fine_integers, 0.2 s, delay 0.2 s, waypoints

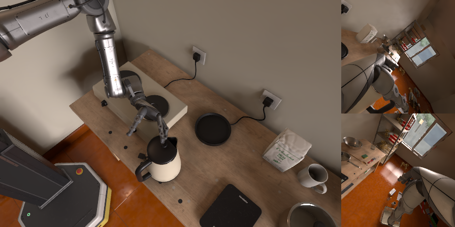R 673 56 1481, 0 0 -100, 100 0 0, 104, tips 9 -10 133, 25 112 135, 7 113 135, -11 113 131. L 416 507 1082, 55 -83 -7, -83 -56 9, 104, tips 9 10 133, 25 -112 135, 6 -113 135, -11 -113 131. Camera 723 327 1790, -37 37 -85, 73 69 -1
67255,5591,148098,-22211,-22209,53,10370,876,-994,13308,2491,11223,13492,654,11268,13535,-1140,11307,13135,41586,50669,108154,17110,-8156,15142,10370,876,996,13308,2490,-11244,13485,649,-11260,13531,-1137,-11318,13132

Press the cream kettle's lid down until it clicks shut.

67247,5596,148062,-22211,-22209,29,10370,877,-993,13308,2491,11221,13493,655,11266,13535,-1140,11305,13136,41576,50603,108010,17111,-8155,15143,10370,877,991,13309,2490,-11246,13485,647,-11256,13531,-1139,-11316,13132
